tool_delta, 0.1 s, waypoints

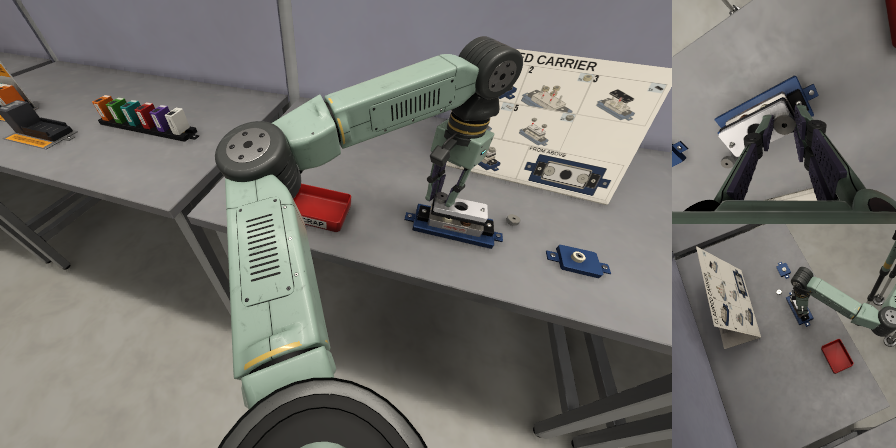R 224 406 463, 0 100 0, -69 0 72, 26. Camera 496, 0 73 68, 100 0 0

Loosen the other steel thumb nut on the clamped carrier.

R500500500500500500474
